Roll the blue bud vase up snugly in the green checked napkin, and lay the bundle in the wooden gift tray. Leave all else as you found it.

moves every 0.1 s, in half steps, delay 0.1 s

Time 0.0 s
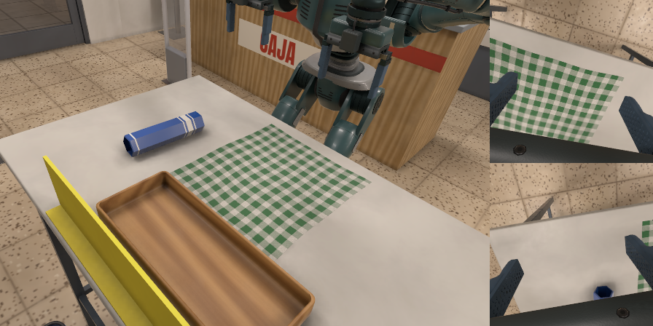C539 R504580481500600501575501433110e466537545 L557581420500600500575500434110e631537430

hold
B501501500
B504504499
B507509498
B510514498
B514518498
B518522497
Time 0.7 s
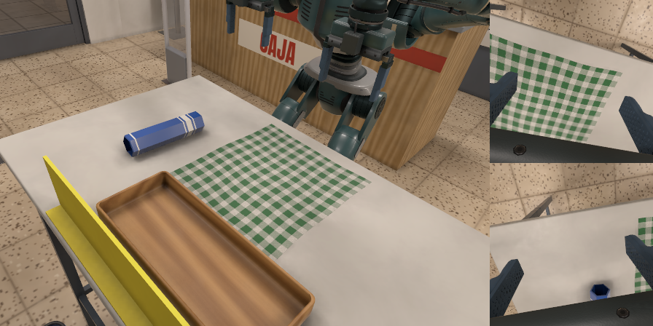C539 R505580477500600501574500433110e467537541 L558581415500600500575500433110e631537426

B520525496
B522529495
B525532495
B526533495
B528535494
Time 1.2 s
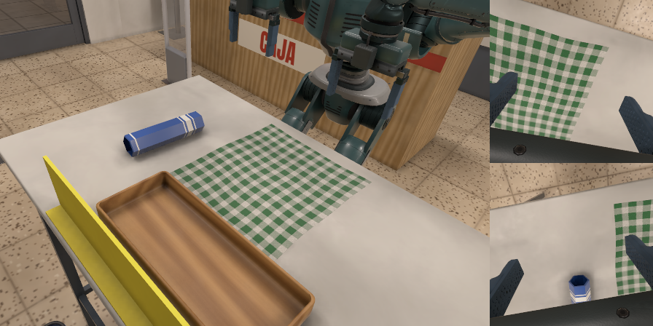C539 R507580460500600501573501432110e470537525 L559581398500600500574500432110e632537407

B529536494
B530537494
B529537494
B528536494
B528536495
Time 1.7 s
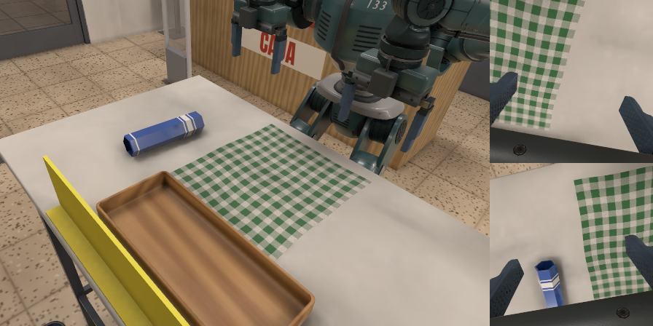C539 R509580436500600501572501430110e474537502 L560582373500600500572500431110e633537381

B527534495
B525532495
B523529495
B521526496
B518523497
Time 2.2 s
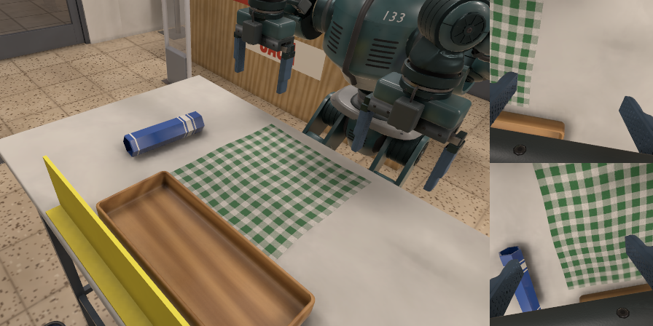C539 R511580415500600501570501429110e477537481 L560581350500600500571500429110e634537357

B515519497
B512515497
B508511498
B505506499
hold
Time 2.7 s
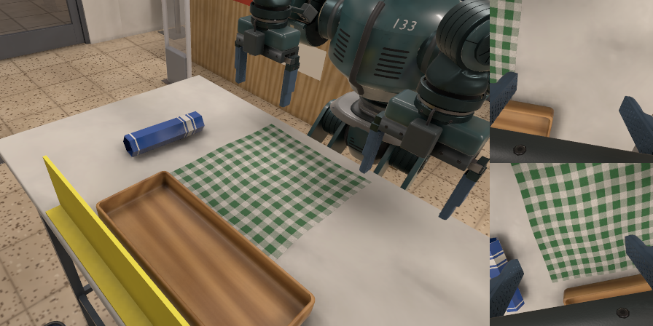C539 R512580403500600501570501428110e478537470 L560581338500600500570500428110e634537344

hold
hold
hold
hold
hold
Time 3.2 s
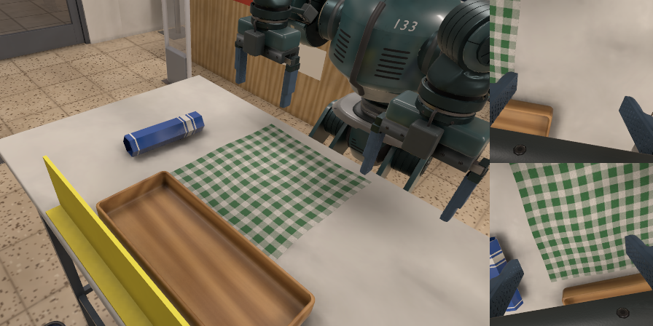C539 R512580403500600501570501428110e478537470 L560581338500600500570500428110e634537343

R481508506500500500470 L504508516500492500460
R459516513 L512516534500484500460
R436526524500502500500 L518526554500476500460
R420532528500504500500 L521532566500468500460
R410534531 L524536573500464500460
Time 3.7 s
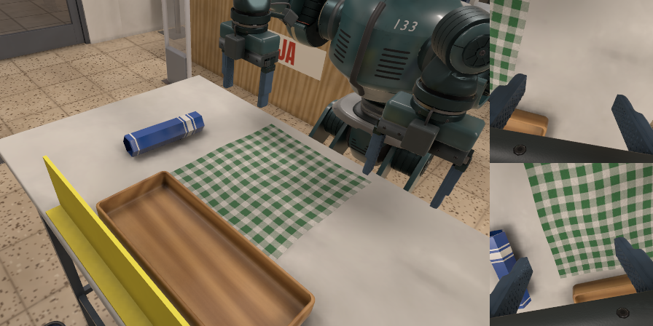C539 R501584406500600501569501428084e475540475 L563586347500600500579500439088e636538343

R410534531500502500500 L525538575500464500460
R410534531498504501500 L525538575502464499460e511498503
R412536530e489518547 L524536576502464499467e504494503
R410536531500502500500 L524536576500464500500e498496501
R412534530500502500500 L524538573500466500500e493496499
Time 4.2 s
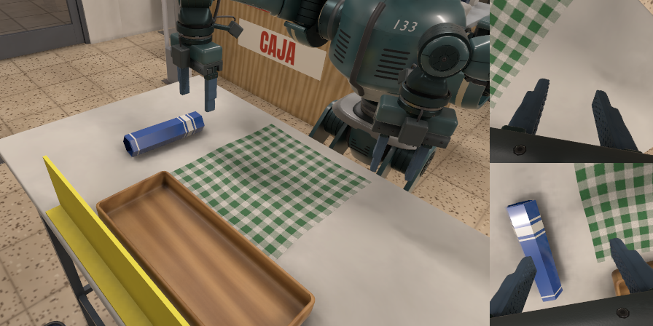C539 R476594415500600500567500426080e470547489 L569596368500600499595500469043e640538344

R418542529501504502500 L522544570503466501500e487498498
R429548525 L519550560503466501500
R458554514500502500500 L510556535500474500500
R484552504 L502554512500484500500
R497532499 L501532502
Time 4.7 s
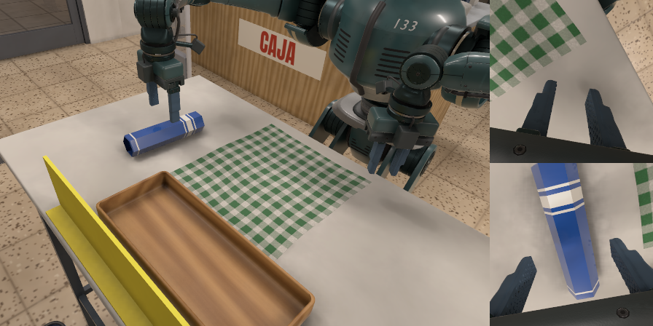C539 R459607421501600500565500424080e469553496 L574609382500600499600500496033e635538343

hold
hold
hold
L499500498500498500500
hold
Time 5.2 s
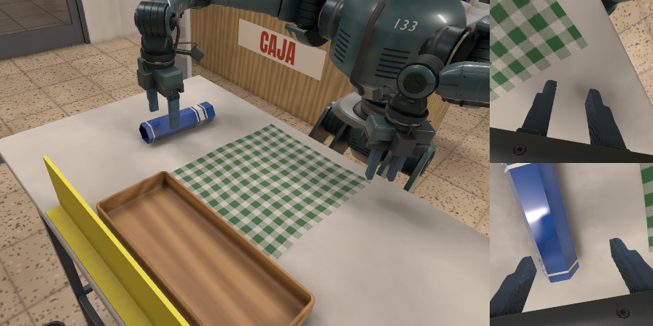C539 R459609421500600500565500424080e468555496 L574612382500600500600500498033e635540342

R508500514 L500500500
R518500540
R525498557
R527498558500498500500
R520500541
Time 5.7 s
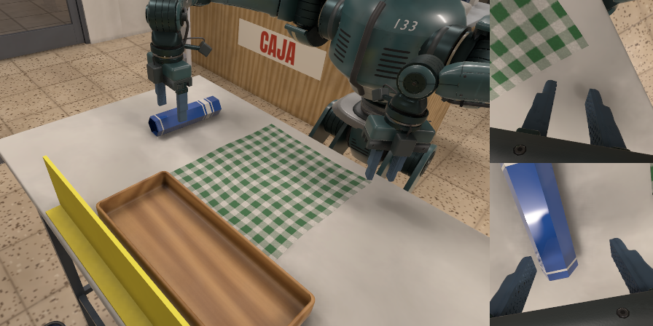C539 R463609430500600500565500424080e468555504 L574612382500600500600500499033e635540342

R508500518500500500500
hold
R500500500
hold
R505502509
R512502525
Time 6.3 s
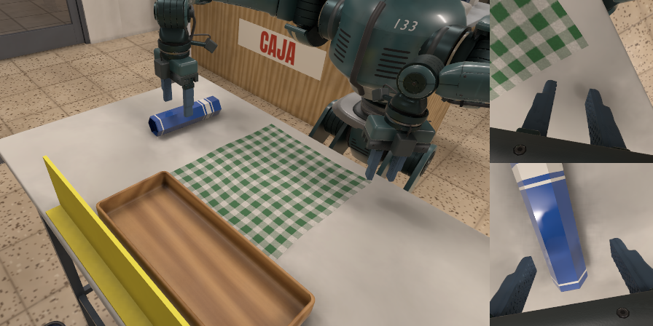C539 R465609434500600500566500425080e469556510 L574612382500600500600500499033e635540342

R516500537
R516498537
R512500525
R507500512
hold
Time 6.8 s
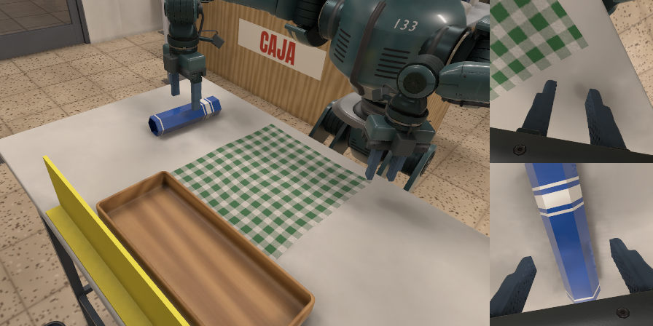C539 R468609442500600500566500425080e471557518 L574612382500600500600500499033e635540342

R500500500
R499500498500498500500
hold
hold
R501520502
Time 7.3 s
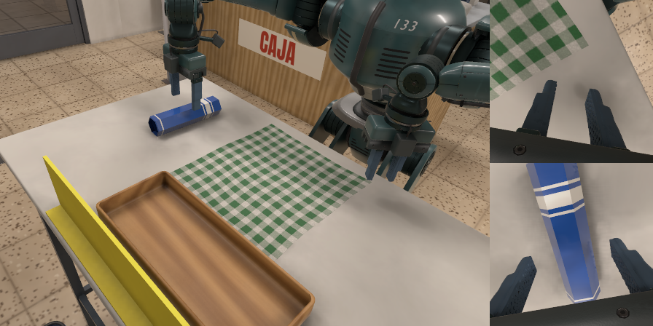C539 R468609442500600500566500425080e471557518 L574612382500600500600500499033e635540342

R501538502
R498546501
R500544500
R500540500
R500534500
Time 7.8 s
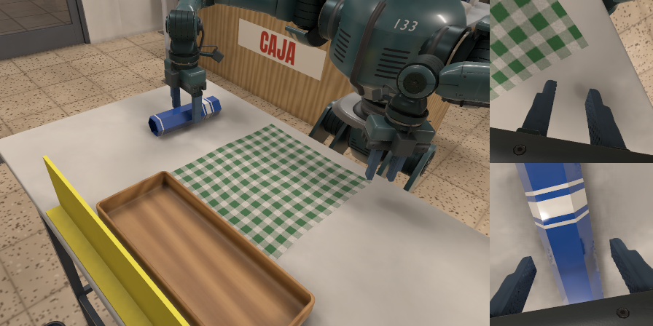C539 R468619442500600500566500425080e471560518 L574612382500600500600500499033e635540342

R500520500
R500506500
hold
hold
R499500498500500500460
R500500500500500500460
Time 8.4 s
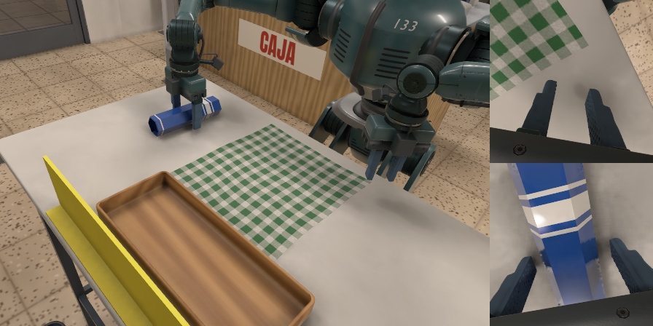C539 R468623442500600500566500425080e471561518 L574612382500600500600500499033e635540342

R500500500500500500460
R500500500500500500460
R500500500500500500460
R500500500500500500490
R500500500500500500490
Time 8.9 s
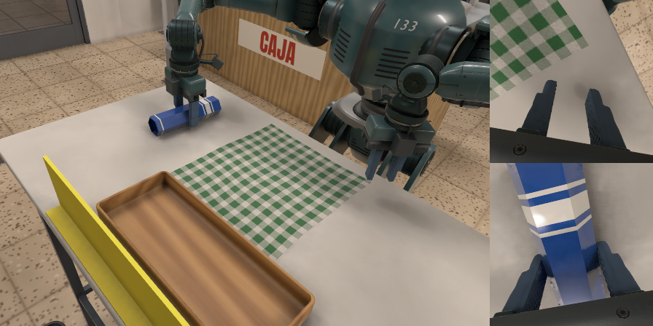C539 R468623442500600500566500425052e471562518 L574612382500600500600500499033e635540342

R500500500500500500490
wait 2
R500484500e501488502
R500456500e501478497
R506432494500504500500
R515422490500510500500
R525438479500520500500
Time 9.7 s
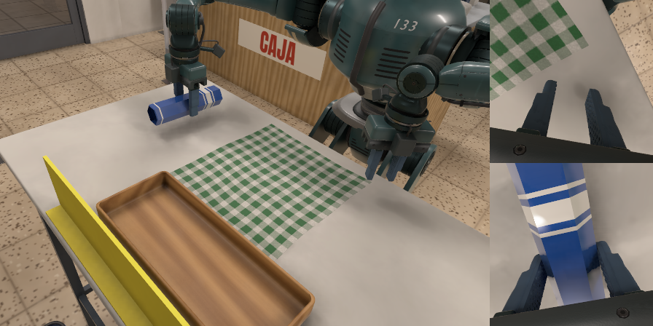C539 R469613441500600500565500424052e471558518 L574612382500600500600500499033e635540342

R539470467500530500500
R549496460500536500500
R549504457500538500500
R548502458499538498500
R550502459499538498500e497488449
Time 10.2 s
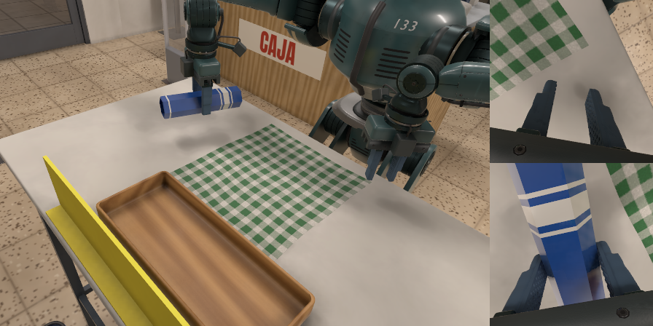C539 R480608432500600500539500408052e469555508 L574612382500600500600500499033e635540342

R550502459500538500500e499484448
R549502457500540500500
R549502460499540498500
R549502460499538498500
R548502458500538500500
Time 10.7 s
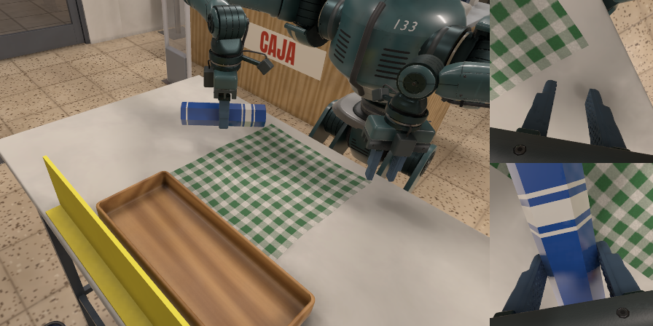C539 R494608421500600500503500400052e469552494 L574612382500600500600500499033e635540342

R549502457500538500500
R550502459499538498500
R549502460499538498500
R549502460500538500500
R549500457500538500500
